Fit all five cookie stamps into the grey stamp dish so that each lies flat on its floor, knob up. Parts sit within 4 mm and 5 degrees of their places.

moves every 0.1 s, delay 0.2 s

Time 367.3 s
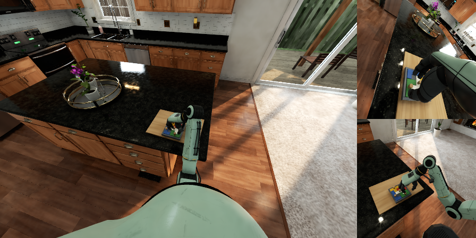C548 R494660370500600500423500564045t519524649i531588650m508589650r487548580e511656287

hold
hold
hold
hold
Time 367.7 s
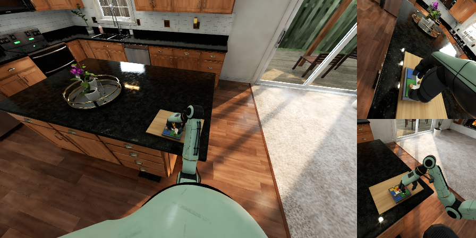C548 R494660370500600500423500564045t519524649i531588650m508589650r487548580e511656287

hold
hold
hold
hold
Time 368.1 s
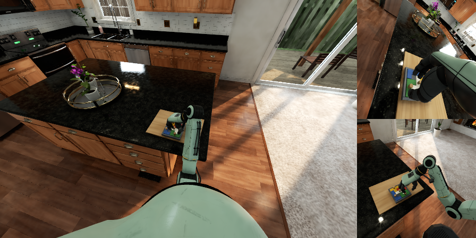C548 R494660370500600500423500564045t519524649i531588650m508589650r487548580e511655288

done
